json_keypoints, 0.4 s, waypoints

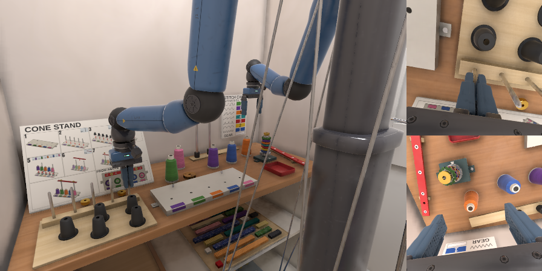R 502 -307 257, 0 0 -100, 0 100 0, 94. L 391 362 79, 0 0 -100, -1 100 0, 7. Base. Camera -324 498 424, 82 -51 -25, -52 -85 0
{"right": {"points": [502.3, -307.0, 376.8, 502.3, -364.1, 256.8, 502.3, -250.1, 256.7]}, "left": {"points": [391.3, 362.4, 198.5, 391.4, 375.4, 78.5, 391.5, 348.7, 78.5]}, "base": [0.0, 0.0, 0.000]}

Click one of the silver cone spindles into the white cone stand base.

{"right": {"points": [502.4, -307.1, 376.7, 502.3, -364.1, 256.7, 502.4, -250.1, 256.7]}, "left": {"points": [387.8, 344.6, 244.9, 388.0, 354.4, 124.9, 388.1, 334.1, 124.9]}, "base": [0.0, 0.1, 0.000]}
